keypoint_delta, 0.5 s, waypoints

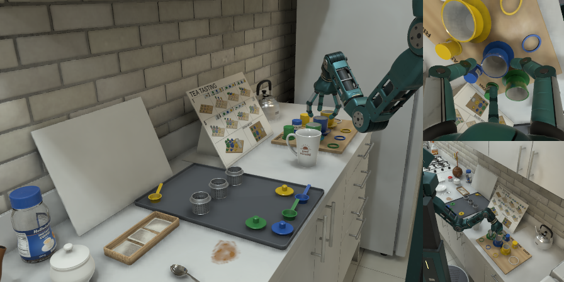R 425 428 1476, -9 98 15, -17 14 -98, 72, tips 0 -44 152, 38 22 152, -39 22 153. Base. Camera 539, -2 34 94, 100 5 0

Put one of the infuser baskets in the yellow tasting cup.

R486492482496499494498498513t500505500i496498500m504497500 B500500500
